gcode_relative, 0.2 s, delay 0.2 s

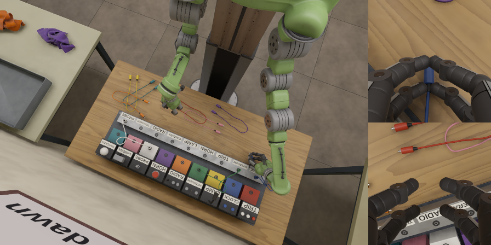R 351 -163 166, 0 0 -100, 34 94 0, 23, tips 18 -20 147, 18 20 147, -18 20 146, -18 -20 147. L 406 350 37, -46 -42 -78, -68 73 1, 0, tips 18 6 146, 18 -7 146, -18 -10 146, -18 9 146. Base. Camera 655 36 1237, -23 -10 -97, -39 92 0

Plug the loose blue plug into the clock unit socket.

T1 G91 G1 X0.0 Y0.0 Z0.0 A0.0 B0.0 C0.0 S23.5
T2 G91 G1 X-0.6 Y0.1 Z7.6 A0.0 B0.0 C0.0 S0.1
T2 M100 (thumb) 0.0 -3.3 -2.3
T2 M100 (index) 0.0 3.1 -2.1
T2 M100 (middle) 0.0 2.7 -1.9
T2 M100 (ring) 0.0 -3.2 -1.8
